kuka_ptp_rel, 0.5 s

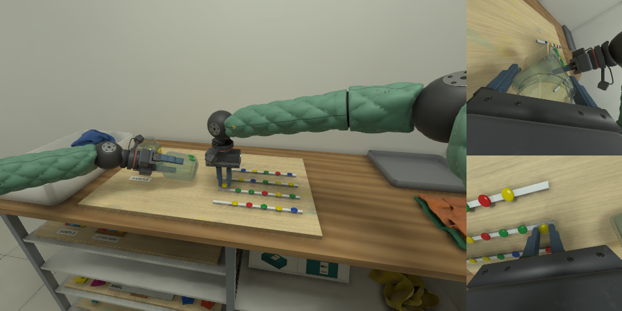R joints 108 1 -107 86 -71 77 -109, 722 251 851, 0 -3 -100, -15 99 -3, 19. L joints 113 88 -119 117 145 -28 162, 700 425 898, 55 -76 -34, -43 -61 66, 100. Torso joints 475. Camera 149 36 1264, 85 27 -45, 31 -95 0

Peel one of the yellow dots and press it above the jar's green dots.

R: PTP_REL {A1 -0.62, A2 -2.20, A3 9.70, A4 -7.97, A5 6.46, A6 2.63, A7 -17.22}
R: GRIP(0.0)
L: PTP_REL {A1 -0.03, A2 0.00, A3 -0.01, A4 -0.04, A5 0.10, A6 -0.01, A7 -0.11}
L: GRIP(89.7)
